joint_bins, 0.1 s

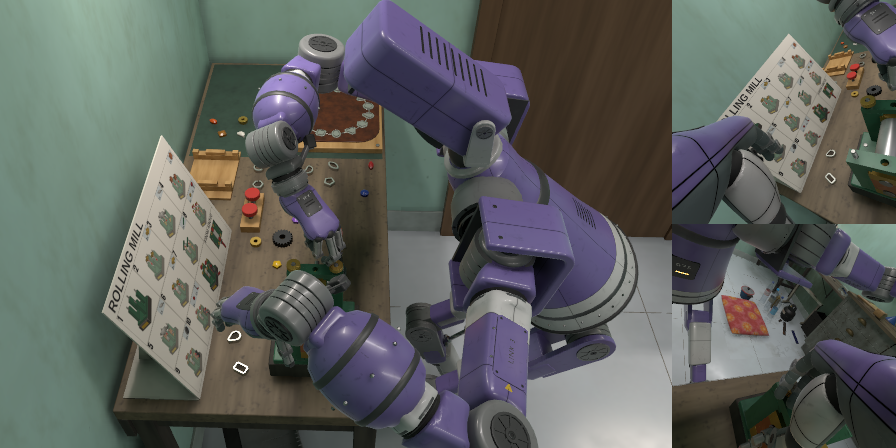R joints 132 21 -87 103 129 -71 -56, 368 72 196, 0 1 -100, -70 72 1, 30, tips 15 23 124, 23 70 125, 5 67 124, -10 41 66. L joints 134 84 -72 113 108 -78 -7, 449 310 272, 0 0 -100, -77 64 0, 96, tips 15 12 123, 21 -106 124, 4 -106 125, -13 -107 122. Torso joints 315. Base. Camera 314 819 1095, 2 -67 -74, -100 -3 -1

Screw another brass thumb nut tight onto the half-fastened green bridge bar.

129 126 127 134 127 133 134 88 128 128 128 128 128 128 128 129 128 128 128 128 128 128 128 127 128 128 127 255 128 128 128 128 128 128 128 128 128 128 128 128 128 128 128 128
